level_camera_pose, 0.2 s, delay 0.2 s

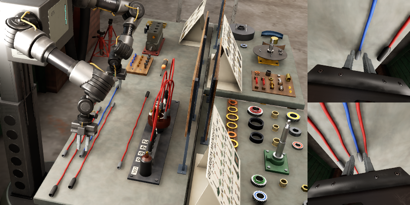R -242 1185 1409, -6 96 -27, 98 0 -20, 26. L -130 1188 1987, 5 96 27, -98 0 18, 26. Base. Camera 1219, 4 55 84, 100 -7 0
R440796602494596473598500480026 L467797747505596527402500518026 B500500500

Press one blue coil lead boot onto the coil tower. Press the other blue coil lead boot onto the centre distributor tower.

R439799601494596473598500480020 L467801748505596527402500518026
